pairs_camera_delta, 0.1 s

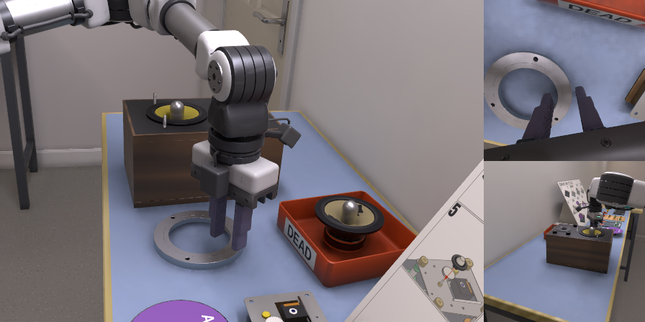R -19 98 680, -8 90 44, 73 35 -59, 31. Base. Camera 433, 8 -89 -44

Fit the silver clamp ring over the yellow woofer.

position x=+0 y=+2 z=+2
